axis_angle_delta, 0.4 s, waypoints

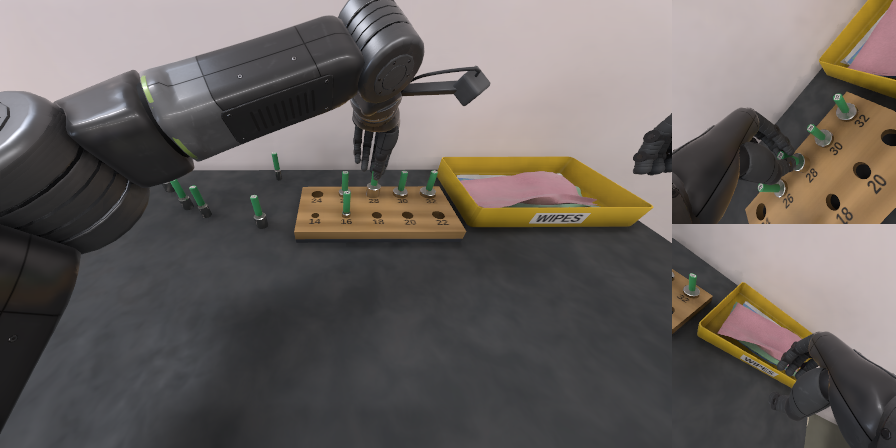R 521 -419 158, 0 0 -100, 100 -5 0, 31, tips 15 24 124, 21 70 125, 4 70 125, -13 71 122, -28 72 109. L 658 -82 87, 4 3 -100, -96 29 -3, 3, tips 16 -38 125, 21 -54 125, 4 -58 126, -13 -51 121, -27 -53 110. Base. Head 0 22. Camera 274 -2 305, 73 0 -68, 0 -100 0

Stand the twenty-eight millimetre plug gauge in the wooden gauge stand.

right position: 0.0 0.0 0.0; gripper: 3.1; thumb: 0.0 0.0 0.0; index: 0.0 0.0 0.0; middle: 0.0 -0.1 0.0; ring: 0.0 0.0 0.0; little: 0.0 0.0 0.0
left position: 0.0 0.1 -0.4; gripper: 0.0; thumb: 0.0 -1.1 -0.4; index: 0.0 0.4 -0.2; middle: 0.1 0.8 -0.4; ring: 0.0 0.0 0.0; little: 0.0 -0.1 0.0
base: 0.0 0.0 0.0
head: 0.0 0.1
